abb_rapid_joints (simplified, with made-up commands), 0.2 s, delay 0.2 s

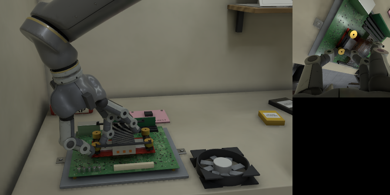R joints -53 64 -47 72 6 84 93, 635 238 60, -10 -27 -96, -30 -91 29, 14, tips 0 -20 174, 30 101 174, 0 17 177, -30 94 176. Torso joints 763. Base. Camera 202 707 398, 50 -80 -34, -85 -53 0
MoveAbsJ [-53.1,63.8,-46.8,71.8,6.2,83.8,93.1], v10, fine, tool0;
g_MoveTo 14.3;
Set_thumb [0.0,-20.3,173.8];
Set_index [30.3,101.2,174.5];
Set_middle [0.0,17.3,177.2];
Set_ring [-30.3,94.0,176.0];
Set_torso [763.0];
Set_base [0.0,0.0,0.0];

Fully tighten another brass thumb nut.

MoveAbsJ [-53.1,63.8,-46.9,71.8,6.3,83.9,93.4], v10, fine, tool0;
g_MoveTo 0.4;
Set_thumb [0.0,8.4,159.9];
Set_index [30.3,107.6,169.8];
Set_middle [0.0,-30.8,146.0];
Set_ring [-30.3,94.1,175.9];
Set_base [0.1,0.0,0.0];
